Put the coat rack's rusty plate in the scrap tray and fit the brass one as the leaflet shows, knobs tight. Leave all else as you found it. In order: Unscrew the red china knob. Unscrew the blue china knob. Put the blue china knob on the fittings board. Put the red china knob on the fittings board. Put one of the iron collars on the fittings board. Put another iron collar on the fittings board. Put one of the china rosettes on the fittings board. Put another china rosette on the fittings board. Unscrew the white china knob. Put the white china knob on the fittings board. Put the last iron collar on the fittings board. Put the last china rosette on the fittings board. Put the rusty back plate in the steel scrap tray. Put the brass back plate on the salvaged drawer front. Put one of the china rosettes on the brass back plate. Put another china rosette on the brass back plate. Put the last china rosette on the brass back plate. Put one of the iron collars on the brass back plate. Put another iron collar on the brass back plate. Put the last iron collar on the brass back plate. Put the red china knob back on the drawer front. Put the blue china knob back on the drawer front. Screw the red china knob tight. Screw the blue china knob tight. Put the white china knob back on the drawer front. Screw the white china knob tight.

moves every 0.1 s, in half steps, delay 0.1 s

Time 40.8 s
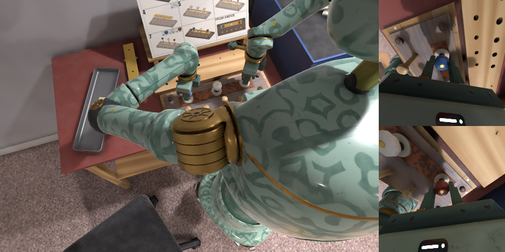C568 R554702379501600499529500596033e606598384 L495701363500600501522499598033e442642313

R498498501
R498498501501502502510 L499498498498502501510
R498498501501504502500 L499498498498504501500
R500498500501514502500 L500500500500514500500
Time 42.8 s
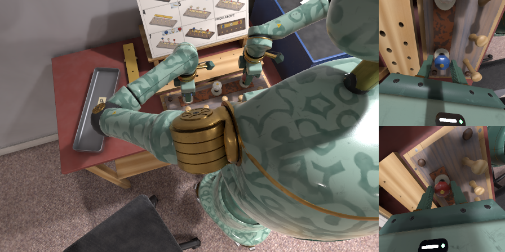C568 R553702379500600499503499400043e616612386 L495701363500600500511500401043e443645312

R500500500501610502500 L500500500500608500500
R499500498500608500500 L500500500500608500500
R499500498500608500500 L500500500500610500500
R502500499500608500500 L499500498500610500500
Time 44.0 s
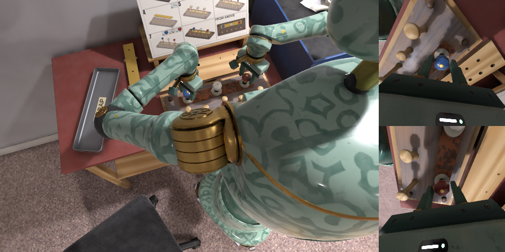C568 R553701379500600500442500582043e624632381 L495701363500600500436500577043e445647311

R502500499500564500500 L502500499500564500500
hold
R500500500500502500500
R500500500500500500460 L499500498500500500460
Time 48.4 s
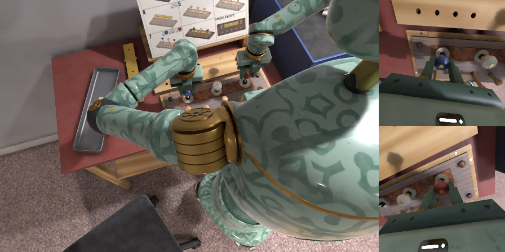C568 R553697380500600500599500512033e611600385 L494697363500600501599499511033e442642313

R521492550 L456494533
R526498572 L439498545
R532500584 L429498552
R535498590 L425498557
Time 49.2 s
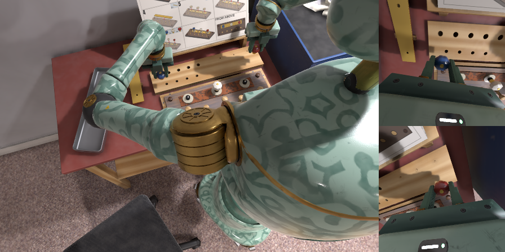C568 R565697411500600499599500511033e620602386 L468696383501600500599499511033e441638315

R512524530 L475526518
R507540515 L486540508
R503544505 L495544504
R500540500 L500540500
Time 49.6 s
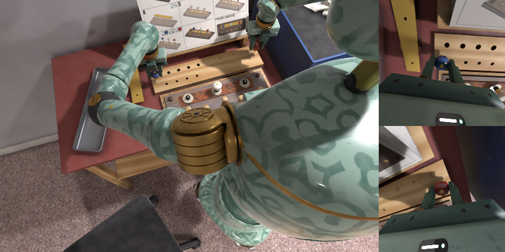C568 R567703417500600499599500511033e619607386 L463703387501600500599499511033e443640317

R499526498 L502526499
R500514500 L501514497
hold
hold
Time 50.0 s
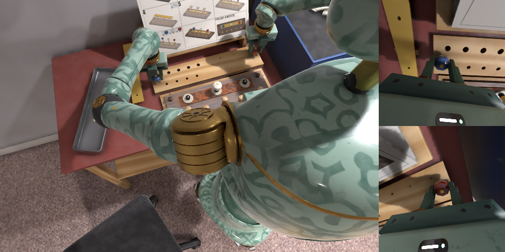C568 R567709417500600500599500511033e617612386 L463708386500600500599500511033e445643317

R501498497 L500500500
hold
R500500500500500500515 L500500500500500500515
hold
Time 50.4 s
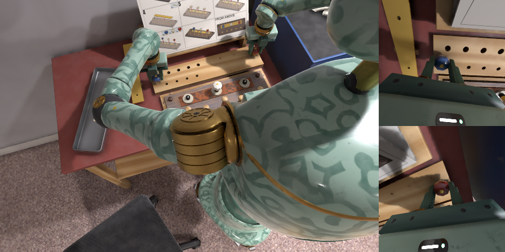C568 R567708417500600500599500512034e617612386 L463708386500600500599500511035e445643317

hold
hold
R501494497 L501496497
R502478499 L501480497
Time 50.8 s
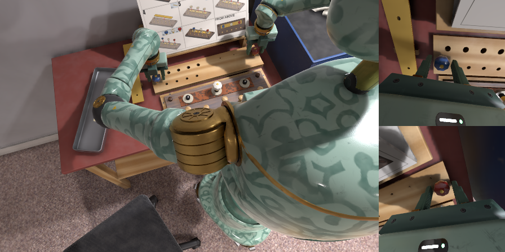C568 R567709417500600500599500512048e617612386 L463708387501600500599499511048e445643317

R499462498 L502462499
R497460488 L508458494
R492466477500500500495 L519466485500500500496
R483480453 L539480469
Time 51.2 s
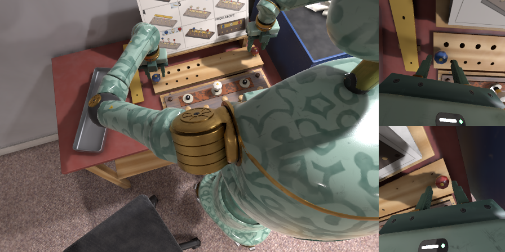C568 R567702415500600500599500511048e619607386 L464701386500600500599500511048e443640317

R475494430500500500496 L559494455500500500495
R466502412 L573502444
R462502403500500500495 L584502437498500501495e502516486
R463502400 L586504434
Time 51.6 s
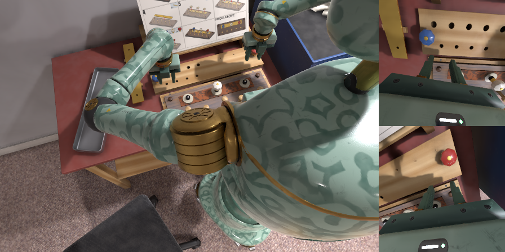C568 R561700400500600500599500512034e618603386 L478700376500600501599500511033e441640313

R466502406 L582502438
R472502425 L565502450499500498500
R479500446 L546502466
R489500472 L525502482
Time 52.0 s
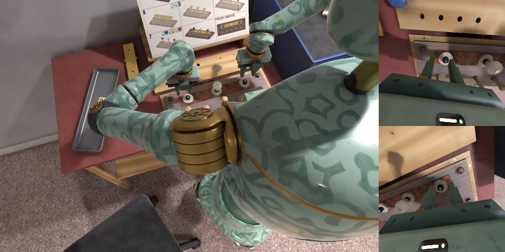C568 R554701382500600501599500511034e612602385 L493700364500600501599500511033e442643312

R498500490498500501497
R501500497498500501497
hold
hold
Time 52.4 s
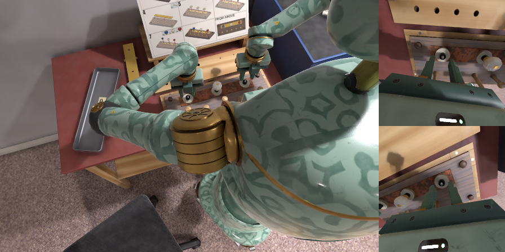C568 R553701379500600500599500511031e610602385 L495700363500600500599500511033e443644312

hold
hold
hold
L503500501
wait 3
R500512500 L499512498
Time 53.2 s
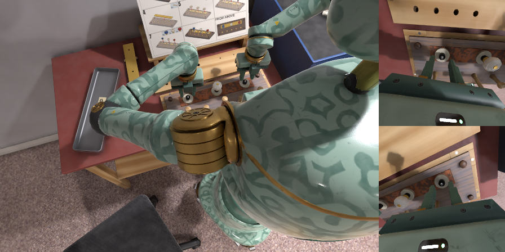C568 R553701379500600500599500511031e610602385 L495701363500600500599500511033e443644312

R500524500 L499524498
R500530500 L500528500
R500526500 L500526500
R500518500 L502520499
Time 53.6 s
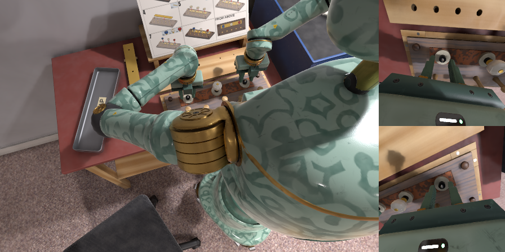C568 R553705380500600500599500511031e610605385 L495705363500600500599500511033e444646312

R501512497 L501510497
L500504500
hold
hold
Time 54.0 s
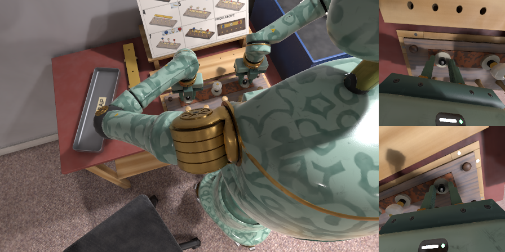C568 R553708379500600500599500511031e609608385 L495708363500600500599500511033e445647311

R500498500500500500469 L499498498500500500466
hold
hold
R500500500
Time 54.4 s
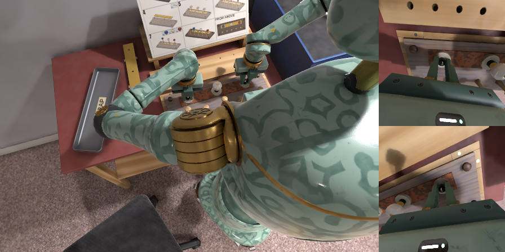C568 R553708379500600500599500512017e609607385 L495708363500600500599500511016e445647311

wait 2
R500480500 L500480500
R500460500 L500460500
R502456508 L494456507
R502466523 L487466519
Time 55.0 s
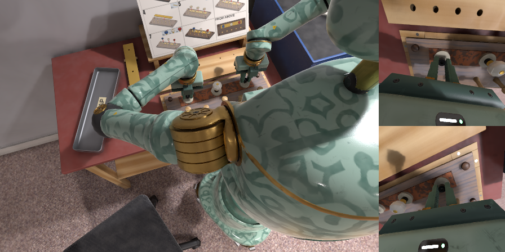C568 R553704380500600500599500511017e610605385 L495704363500600500599500511016e443645312

R503480549 L475480540
R503492573 L460492562
R502498591 L450498578
R502500600 L444498585
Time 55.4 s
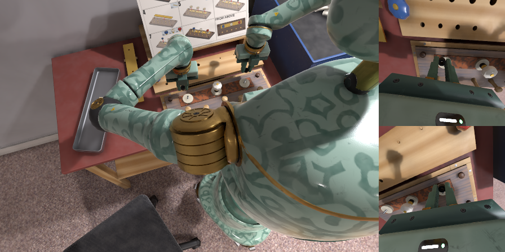C568 R554699390500600499599500511017e612602385 L489699371500600500599500511016e443642315

R503502593 L449500576
R504508575 L457506564
R501520550 L471522542
R501536526 L484536523
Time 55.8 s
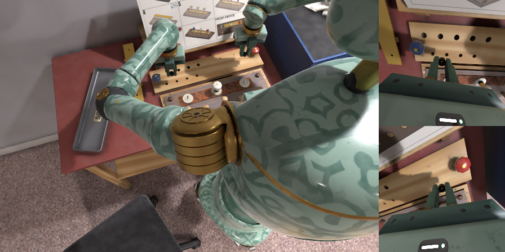C568 R554700409500600499599500512017e610607385 L479700387500600499599500511016e447641322

R501546511 L493546508
R501546502 L498548501e517528494
R500534500 L502536499
R499518498 L502518499
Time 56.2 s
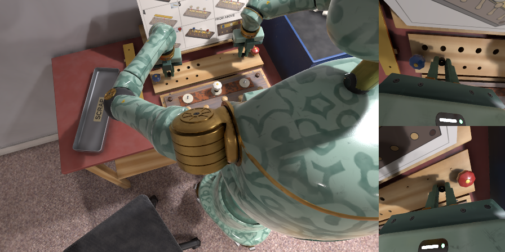C568 R554708413500600499599500511017e607615384 L476708391500600500599500511016e451646323

R501506497 L501506497
R502502499502502499500
hold
R500500500500500500500 L500500500
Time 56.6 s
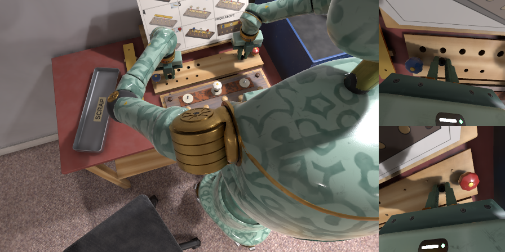C568 R554712413500600500599500511017e606616384 L477711390500600500599500511016e452647323

hold
hold
R500500500500500500515 L500500500500500500516
hold
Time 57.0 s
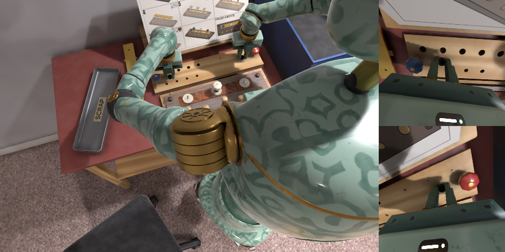C568 R554712413500600500599500511017e606617384 L477711390500600500599500511016e452647323

hold
hold
R501496497 L500496500
R501480497 L500482500
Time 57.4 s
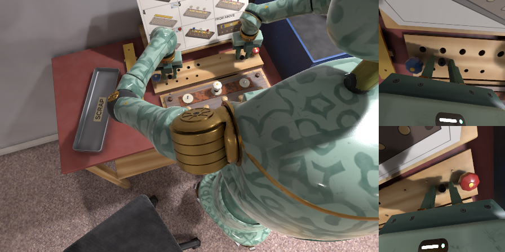C568 R554712413500600500599500511032e606617383 L477712391500600500599500511032e452647323

R500464500 L499464498
R499452498 L503452497
R500448491500500500504 L504448494500500500503
R501462478 L510460484
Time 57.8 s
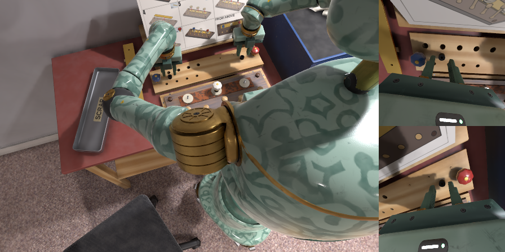C568 R554704413500600500599500511032e608612384 L477704390500600500599500511032e450644323

R500480461500500500509 L521478468500500500507
R498492437 L536492448
R498496419500500500506 L543498432500500500507
R497500407 L550500422
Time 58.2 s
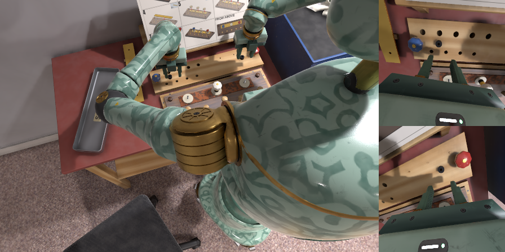C568 R554700402500600501599500511048e611605385 L482699382500600501599500511049e446642320

R497500407498500501505 L552500421497500499504
R497502418e493486499 L547504430497500499500
R499506435 L539506445
R500518456 L525518462
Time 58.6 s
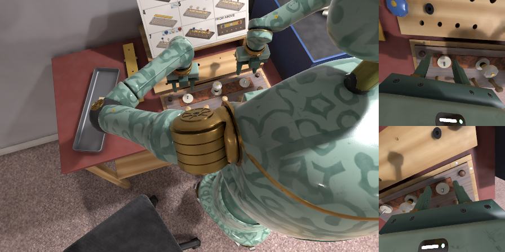C568 R553700386500600500599500511053e611602385 L491699368500600501599500511053e443643314

R500530476 L513530481
R500538491 L507540490
R499538498 L503540497
R500528500 L500528500
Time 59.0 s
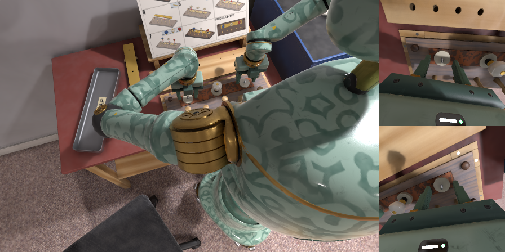C568 R553707379500600500599500511053e609605385 L495707363500600500599500511053e444646311

R502514499 L500514500
R502504499
hold
R500500500
R500500500500500500460 L500500500500500500460
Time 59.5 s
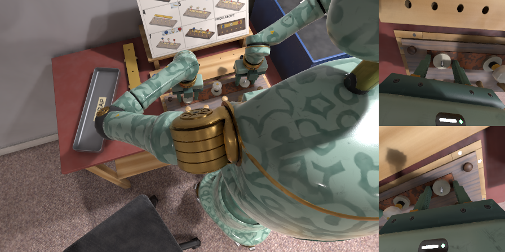C568 R553710379500600500599500511053e608608385 L495710363500600500599500511053e445648311

R500500500500500500460 L500500500500500500460
R499500498500500500460 L500500500500500500460
R499498498500500500490
R502498499500500500490
R500498500500500500490
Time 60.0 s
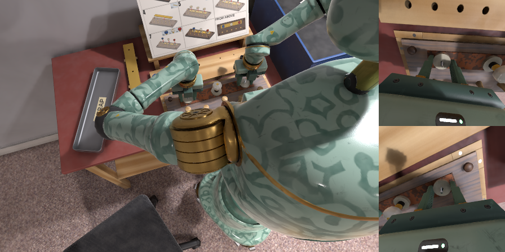C568 R553710379500600500599500511040e608608385 L495710363500600500599500511040e445648311

R500500500
hold
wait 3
R500480500 L499482498
R500462500 L500462500
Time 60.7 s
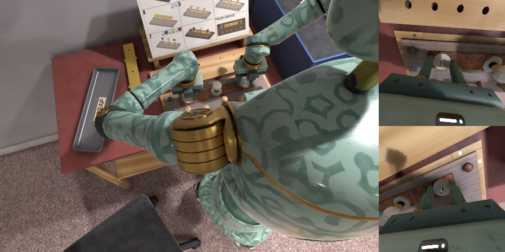C568 R553710379500600500599500511040e608608385 L495710363500600500599500511040e445648311

R501452502 L499452503
R502454508 L494454507
R502468528 L484468523
R502484547 L474484539
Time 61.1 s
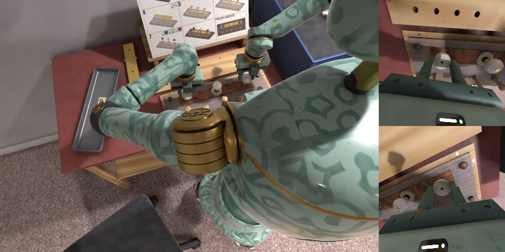C568 R553701380500600500599500511040e610602385 L494701364500600500599500511040e443644312

R504496571 L463494559e510500517
R503500584 L453498570
R502504576 L457504564
R502510561 L466510551
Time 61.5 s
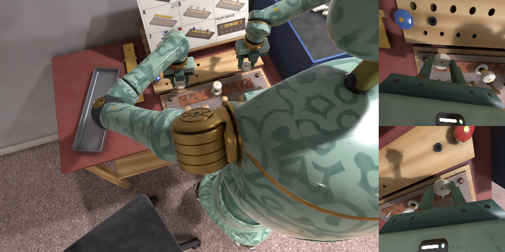C568 R554700394500600499599500511040e611602385 L487699375501600499599500511040e444643316

R501526537 L478526530
R502540519 L490540516
R501544506 L495546504
R501542502502500499500 L498542501
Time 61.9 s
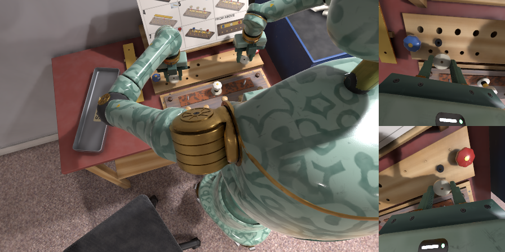C568 R554705404500600499599500511040e610608385 L482705383501600499599500511040e447645319

R499530498 L500528500
R499516498 L501516497
L501506497
R502500499
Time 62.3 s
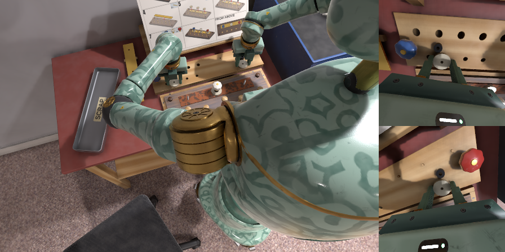C568 R554712404500600500599500511040e608613384 L481711383500600500599500511040e449648318

hold
hold
R502500499500500500514 L500500500500500500514
hold
R500500500
